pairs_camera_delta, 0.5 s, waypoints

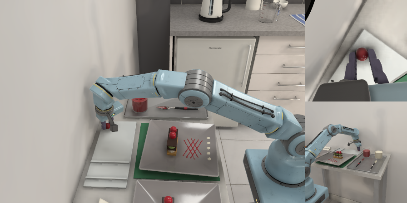R -192 98 1090, -11 72 69, 74 -41 53, 23. Camera 728, -2 -81 -58

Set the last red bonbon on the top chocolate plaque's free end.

position x=+1 y=-15 z=-11 rotation rx=+0.0 ry=+0.1 rz=+0.1 grip=-1
